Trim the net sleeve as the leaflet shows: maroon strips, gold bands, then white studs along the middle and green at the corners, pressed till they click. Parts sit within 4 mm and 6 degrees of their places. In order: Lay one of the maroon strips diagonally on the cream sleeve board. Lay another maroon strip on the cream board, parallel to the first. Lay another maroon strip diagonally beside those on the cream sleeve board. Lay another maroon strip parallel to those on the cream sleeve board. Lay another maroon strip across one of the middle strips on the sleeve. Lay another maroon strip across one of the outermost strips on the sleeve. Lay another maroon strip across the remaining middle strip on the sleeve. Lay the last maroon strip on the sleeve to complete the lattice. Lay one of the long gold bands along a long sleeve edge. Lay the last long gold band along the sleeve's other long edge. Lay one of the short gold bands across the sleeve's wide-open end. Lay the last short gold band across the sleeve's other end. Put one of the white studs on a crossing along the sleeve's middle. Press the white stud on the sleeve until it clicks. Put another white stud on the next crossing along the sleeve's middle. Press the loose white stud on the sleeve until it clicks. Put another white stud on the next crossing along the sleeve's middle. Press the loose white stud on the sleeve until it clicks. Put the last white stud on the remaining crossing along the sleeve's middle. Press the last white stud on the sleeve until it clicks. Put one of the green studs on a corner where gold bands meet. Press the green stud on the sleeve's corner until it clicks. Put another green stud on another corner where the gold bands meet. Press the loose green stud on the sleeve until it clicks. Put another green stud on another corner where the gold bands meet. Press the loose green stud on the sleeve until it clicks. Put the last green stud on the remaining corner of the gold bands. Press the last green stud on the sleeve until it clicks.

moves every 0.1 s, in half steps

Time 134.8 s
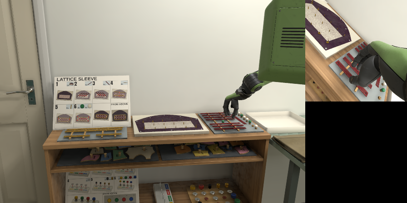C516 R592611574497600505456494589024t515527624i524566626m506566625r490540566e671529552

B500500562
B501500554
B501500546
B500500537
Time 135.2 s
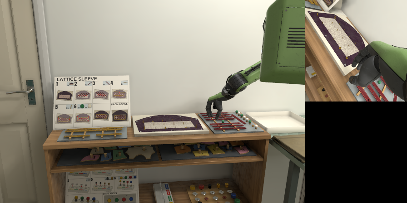C516 R572611569496600505442494581024t515527624i524566626m506566625r490540566e652529560

R501498501 B500500527
B500500516
R503500500 B501500506
B509500501
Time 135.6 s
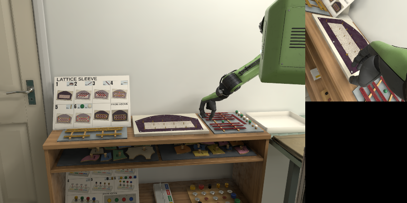C516 R565611567496600504437494578024t515527624i524566626m506566625r490540566e646528563

B524500500
B540500500
B551500500
B557500500
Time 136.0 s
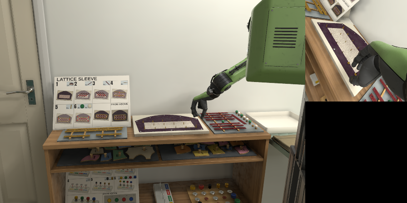C516 R552611571496600504437494578024t515527624i524566626m506566625r490540566e632528567

B557500500
B552500500
B541500500
B527500500
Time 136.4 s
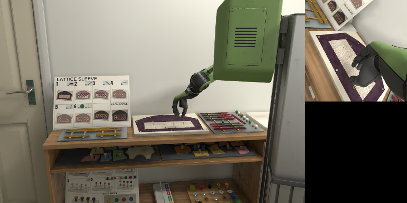C516 R530611578496600504437494578024t515527624i524566626m506566625r490540566e611528574

B511500499
B501500492
B498500480
B499500464
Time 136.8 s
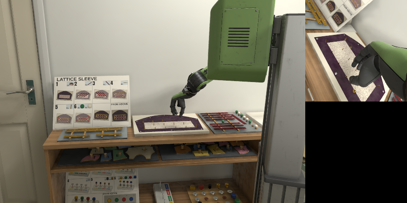C516 R531611579496600504439494579024t515527624i524566626m506566625r490540566e611528574

R499500501 B500500451
B501500441
R501500501500502500500 B501500433
B500500427
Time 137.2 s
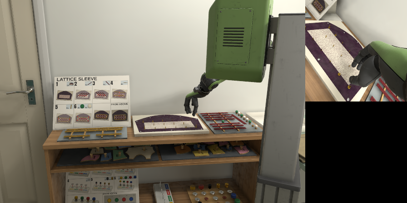C516 R551611585497600505453494588024t515527624i524566626m506567625r490540566e629527566

B499500423
B500500422
B500500424
B500500428
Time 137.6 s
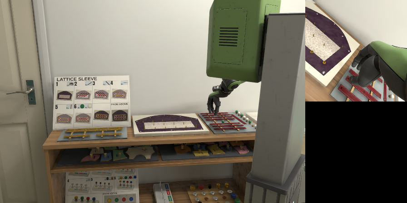C516 R581611587498600505474494597024t515527624i524566626m506566625r490540566e652527551

B500500436
B500500446
B500500458
B500500471
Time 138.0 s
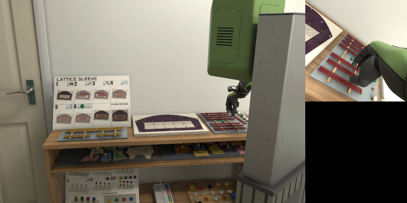C516 R602611584499600506491494599024t515527624i524566626m506566625r490540566e666527537

R497500500 B500500485
R496500501501498499500
hold
R499500499500500500500
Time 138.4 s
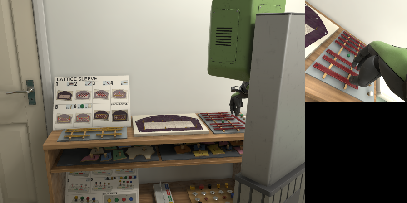C516 R604611583500600506492494600024t515527624i524566626m506566625r490540566e668529534

hold
hold
R500502500
R498512504
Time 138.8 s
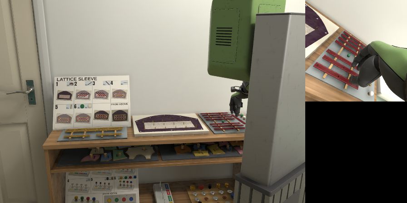C516 R604612583499600506493494600024t515527624i524566626m506566625r490540566e668529533

R495522507501498499500
R491530505
R486532505500496500500
R483532505
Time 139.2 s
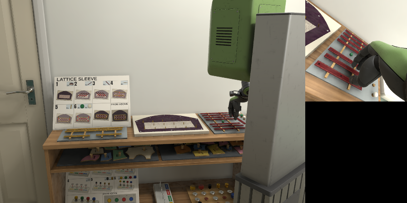C516 R603617584500600507491493599024t515527624i524566626m506567625r490540566e666542524

R483532505500498500500
R487536503
R493538501497498500500
R496538501
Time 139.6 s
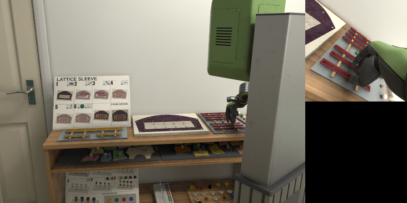C516 R600625585500600506490494599024t515527624i524566626m506567625r490540566e661553516

R496536501
R496530501499500501500
R497522500
R500516500
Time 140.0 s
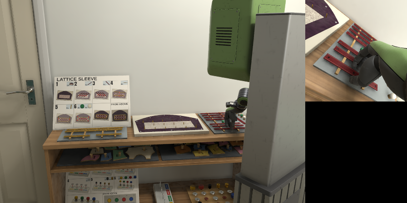C516 R599631585499600505489495599024t515527624i524566626m506567625r490540566e657559513

R501510501499500499500
R500506500
hold
hold
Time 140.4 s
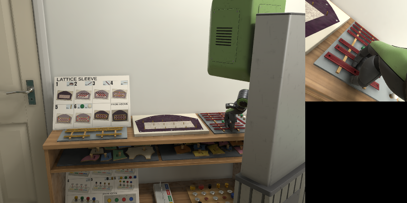C516 R599633585500600504489496599023t514528624i524566626m506567625r490540566e656560512

Rt501504500i500495500m500497500
Rt501505500i500494500m500496500
Rt501505500i500494500m500496500
Rt501505500i500494500m500496501
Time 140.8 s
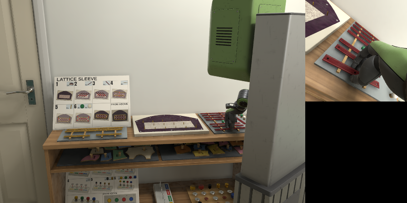C516 R599632584500600504489496599017t514530625i524561626m506563625r490540566e656560512

Rt501501500i500498500m500496501
Rm500498500
R503504503t501505499i499497499m500499499r500500499
Rr500500498
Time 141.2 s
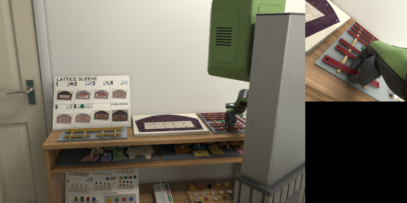C516 R599632584500600504489496599015t514530625i524559626m506562626r490540566e656560512

Rr500500497
hold
hold
R501500504
R501494504
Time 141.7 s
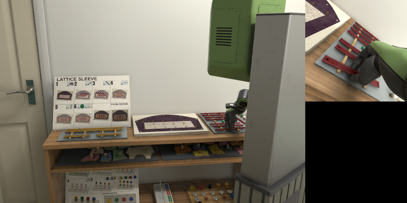C516 R599632584500600504489496599015t514531625i524560626m506562626r490540563e656560512

R501488504
R501478501501500501500
R504466502503500500500
R509458508504500502500
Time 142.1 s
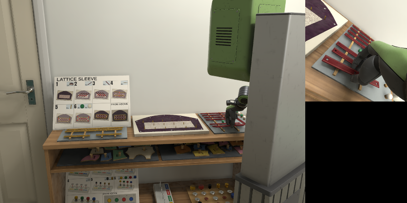C516 R600627585500600506489494599015t514531625i524560626m506562626r490540563e659557514

R516462518506502500500
R525470526506502500500
R548480527501504499500
R571488523499508496500
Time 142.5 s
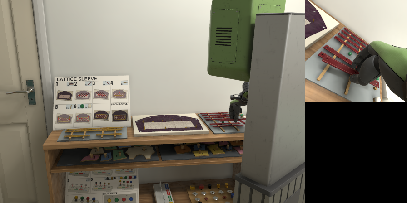C516 R608621590500600508492492599015t514531625i524560626m506562626r490540563e665544523

R586500515496510493500
R589506507493512493500
R580502509493512493500
R569496514495510494500
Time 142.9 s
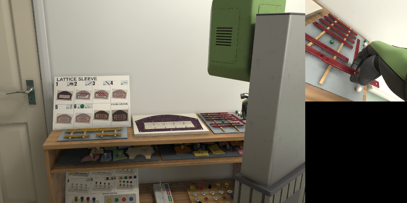C516 R625622592505600504499496600015t514531625i524560626m506562626r490540563e669526535

R554492519493508495500
R544492520493506495500
R532496517495506497500
R522500510496504498500
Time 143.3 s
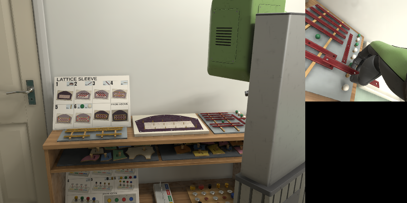C516 R634621596508600499504501600015t514531625i524560626m506562626r490540563e664511549

R511500503497502497500
hold
hold
hold
hold
